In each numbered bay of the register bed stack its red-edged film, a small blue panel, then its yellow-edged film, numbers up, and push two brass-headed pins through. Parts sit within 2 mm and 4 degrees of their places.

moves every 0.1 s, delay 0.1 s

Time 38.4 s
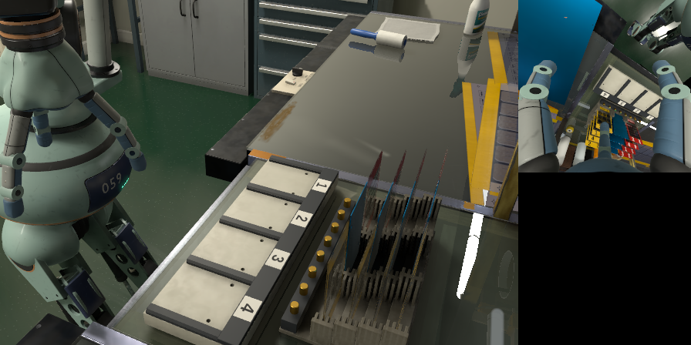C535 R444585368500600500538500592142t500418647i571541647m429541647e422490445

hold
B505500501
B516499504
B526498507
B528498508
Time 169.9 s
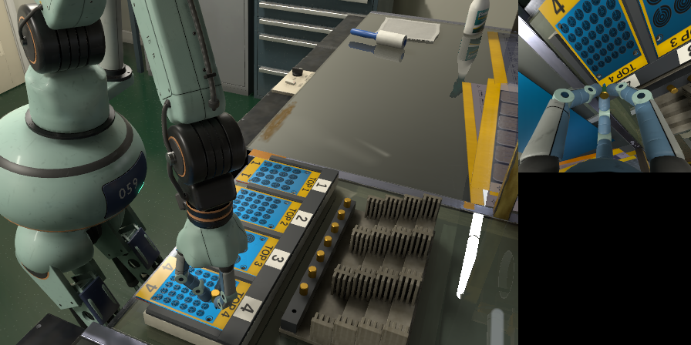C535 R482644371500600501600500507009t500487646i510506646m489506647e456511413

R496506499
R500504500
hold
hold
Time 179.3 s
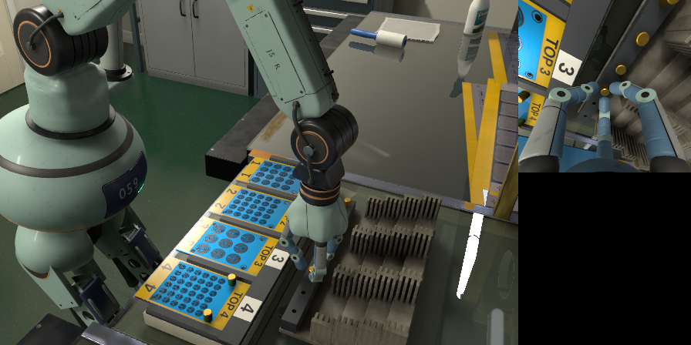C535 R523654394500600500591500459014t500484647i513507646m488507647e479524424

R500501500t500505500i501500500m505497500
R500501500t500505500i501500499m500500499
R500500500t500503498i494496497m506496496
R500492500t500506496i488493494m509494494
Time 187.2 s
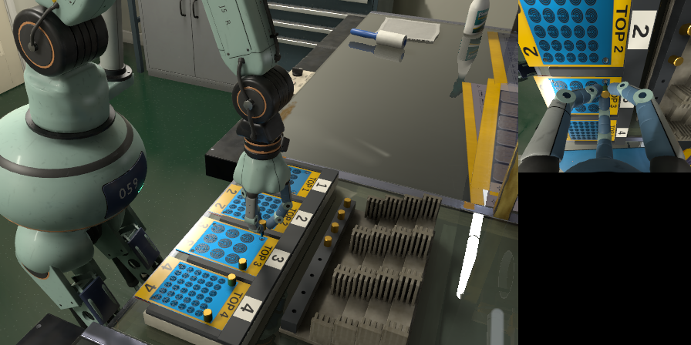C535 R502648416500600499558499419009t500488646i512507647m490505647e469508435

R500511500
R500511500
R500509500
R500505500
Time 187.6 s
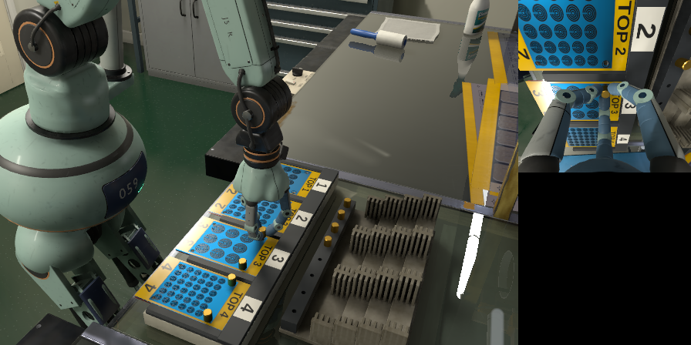C535 R502653416500600499558499419009t500488646i512507647m490505647e472511433

hold
Rt500508496i489493493m511495494
Rt500506497i490494494m509497495
Ri491495495
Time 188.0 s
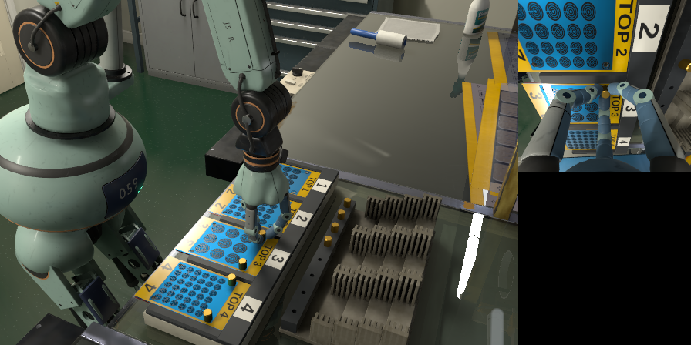C535 R502654416500600499558499419009t500488646i512507647m490505647e472512433

Rt500503499i495497498m504498498
R500499500t500499500i500500501m500499500
Rt500498500i502501500m498501500
Rt500496500i503502500m497502500
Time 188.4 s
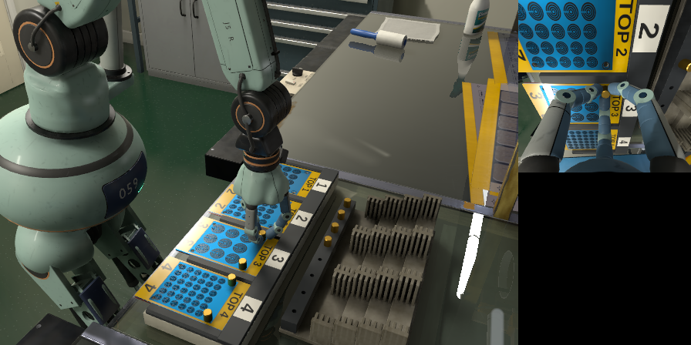C535 R502654416500600499558499419012t500487647i514508648m489506647e472511433

R500495500500499500500t500491500i507504499m491505500
R501488500500497500500i507504499m492505500
R508485499500493501500i504502500m494503500
R518487498500487501500i501501500
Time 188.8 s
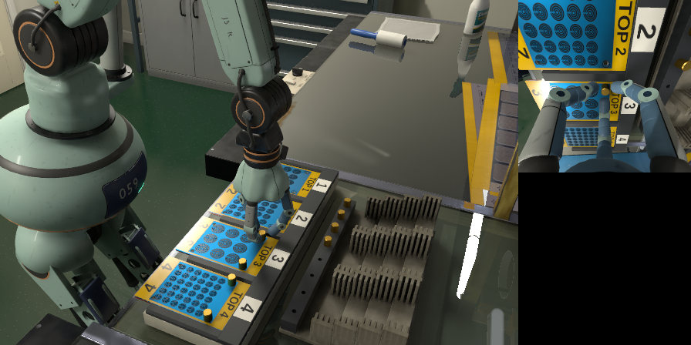C535 R503650416500600499561499421027t500479647i519511646m482510647e470509435

R533491497500482500500
R547496496500480500500
R550500496501481501500
R545503497501482500500
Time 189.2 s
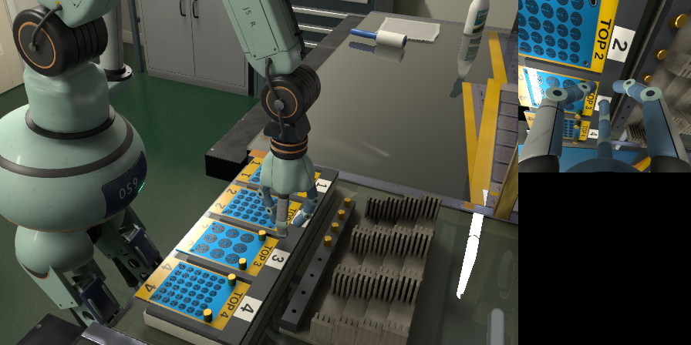C535 R519647414499600499580500440029t500478647i520511647m481511647e476514435

R534503497500485499500
R523503498500488499500
R511503499500493500500
R504502500
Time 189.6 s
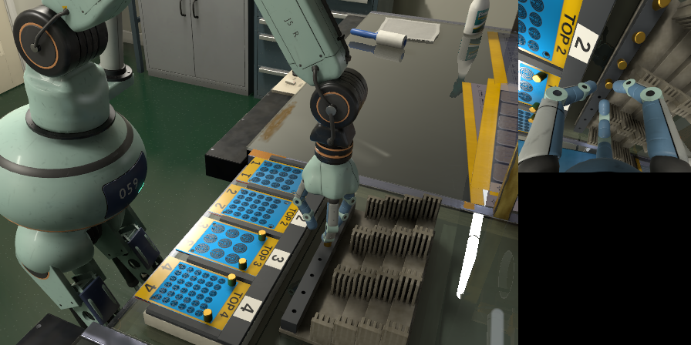C535 R532648413499600500591501458029t500478647i520511647m480511647e481520435

hold
hold
R499501500t500502500i499499500m502500500
R499508500t500505500i496497500m505498500
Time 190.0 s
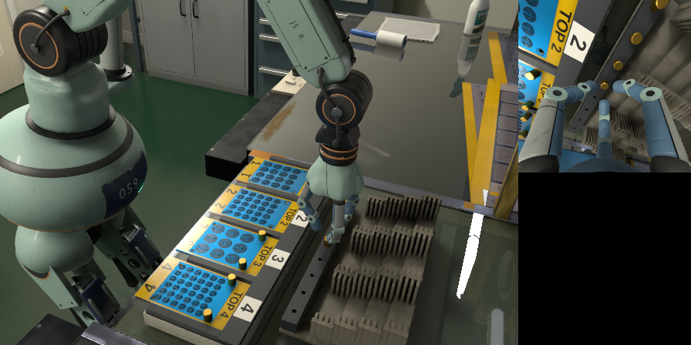C535 R532648413499600500591501458029t500478647i520511647m481511647e481520435

R500516500t500505500i496497500
R500515500t500505500i495497500m505497500
R500510500t500505500i495498500m505497500
R500505500t500505500i495498500m505497500
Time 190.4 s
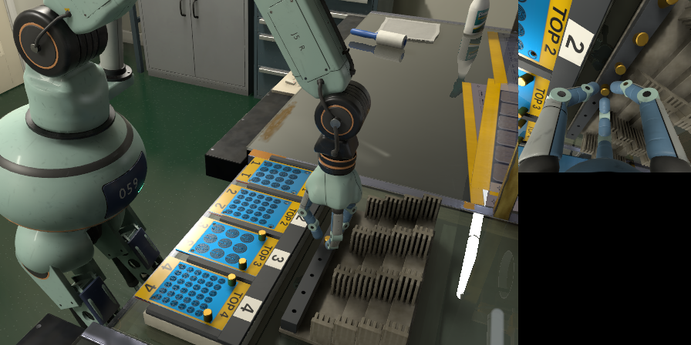C535 R532654413499600500591501458017t500484647i515508647m486508647e484523434

Rt500505500i495497500m505497500
Rt500505500i495497500m505497500
R500498500t500503499i496498498m504497498
R500491500t500506496i492495495m509495494
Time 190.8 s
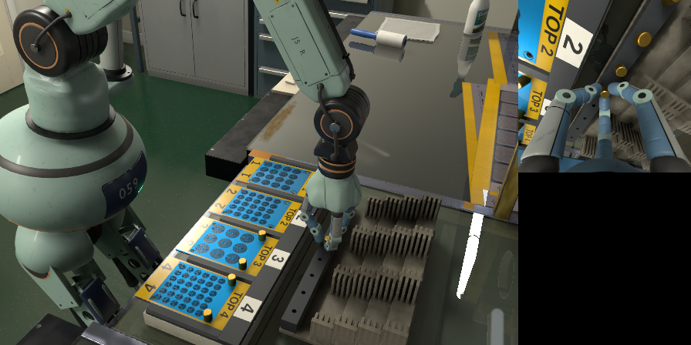C535 R532654413499600500591501458011t500487648i512507648m489507648e484523434

R499484500500499499500t500510494i487493491m513492491
R496479502500494499500
R489479505500488500500
R475483511500483501500
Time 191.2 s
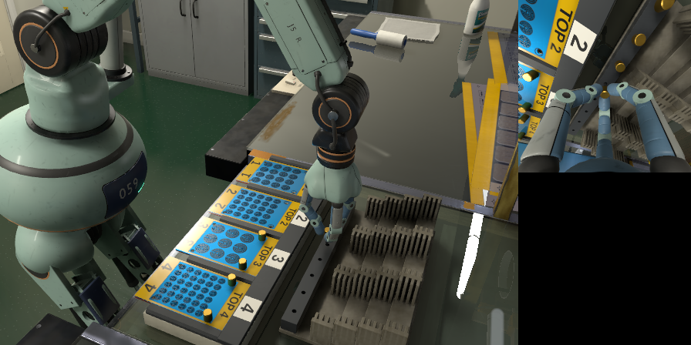C535 R531647414500600500593499464009t500488646i511507646m490506647e479517436

R462487517500479500500i489493493m512494493
R456493520500479500500
R457499519500480501500
R467503515500482501500
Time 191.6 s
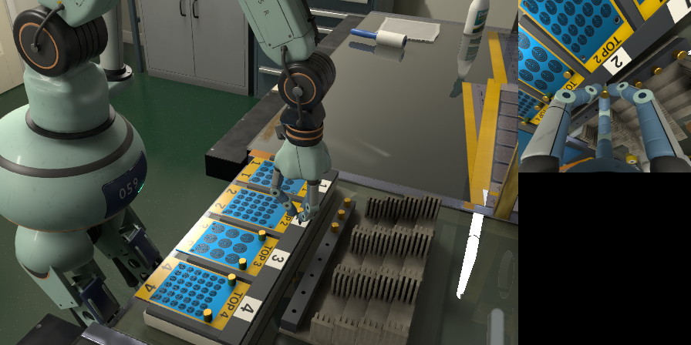C535 R514643421501600499600499493009t500488646i511507646m490506647e470507440

R479505510501486500500
R489506505501493501500
R497506501500498501500
R500504500
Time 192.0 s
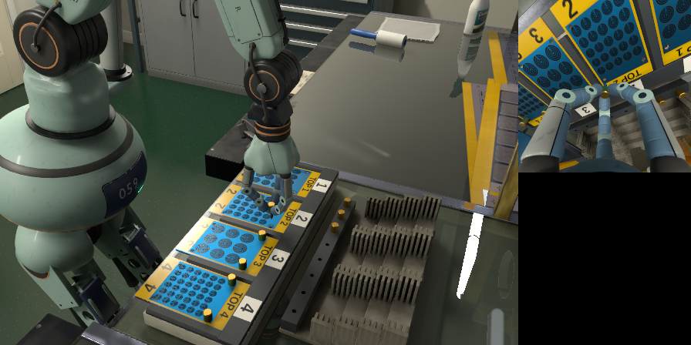C535 R506646425500600500599500510009t500488646i511507646m490506647e469507440

hold
hold
R500504499
R501507499499500501500
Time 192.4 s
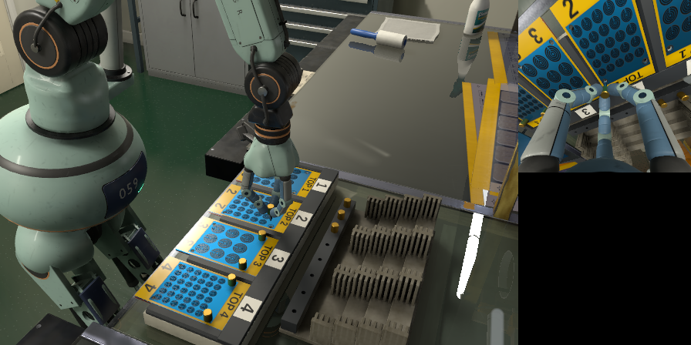C535 R506646425500600500599500510009t500488646i511507646m490506647e470507440

R501508499
R500508500499500500500
R500509500
R500510501
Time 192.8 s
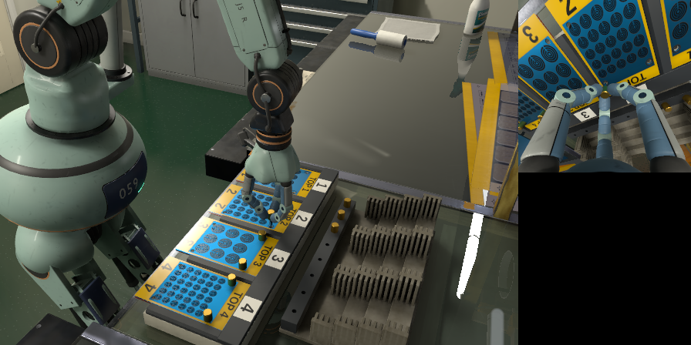C535 R507650425499600499599501510009t500488646i511507646m490506647e473510439

R500510501
R500510500
R500506500
hold
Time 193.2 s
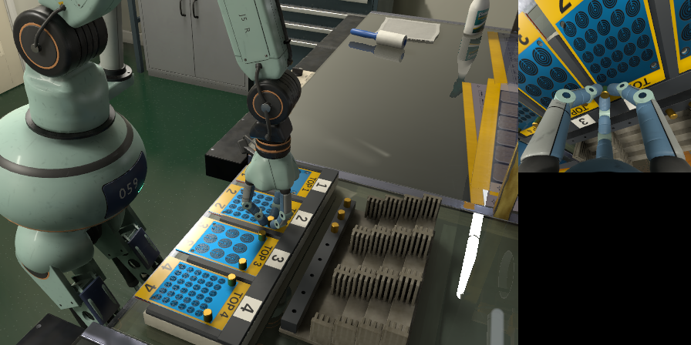C535 R507654425499600499599501510009t500488646i511507646m490506646e475512438

hold
hold
Rt500505498i494496497m506497497
Rt500499500i499500500m501500500
Rt500498500i502501500m498501500
